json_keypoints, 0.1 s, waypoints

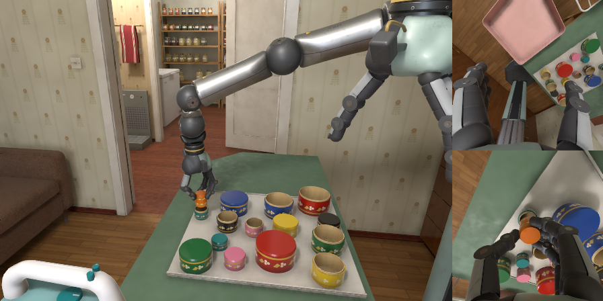R 470 -647 97, -7 1 -100, -99 9 7, 30, tips 0 -21 144, 23 12 144, 0 27 147, -23 14 145. L 554 -85 441, 0 0 -100, 0 -100 0, 126, tips 0 76 145, 23 -74 147, 0 -74 147, -23 -74 147. Base. Camera 932 54 564, -59 -73 -36, -78 63 0
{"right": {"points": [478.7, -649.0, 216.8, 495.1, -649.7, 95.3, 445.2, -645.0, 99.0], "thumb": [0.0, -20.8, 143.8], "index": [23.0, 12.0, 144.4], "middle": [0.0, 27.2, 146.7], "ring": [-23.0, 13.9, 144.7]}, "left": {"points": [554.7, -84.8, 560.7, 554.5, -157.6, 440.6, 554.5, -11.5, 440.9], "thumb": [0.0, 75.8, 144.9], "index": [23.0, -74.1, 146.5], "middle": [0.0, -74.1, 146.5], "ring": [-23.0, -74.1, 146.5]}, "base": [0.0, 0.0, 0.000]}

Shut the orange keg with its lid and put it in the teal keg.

{"right": {"points": [478.4, -650.3, 207.2, 487.8, -650.4, 86.2, 452.0, -647.4, 88.8], "thumb": [0.0, -3.2, 137.2], "index": [23.0, 9.8, 143.6], "middle": [0.0, 3.8, 139.2], "ring": [-23.0, 9.2, 142.4]}, "left": {"points": [554.0, -85.0, 561.0, 553.8, -158.0, 441.0, 553.9, -11.9, 441.1]}, "base": [0.0, -0.1, 0.000]}
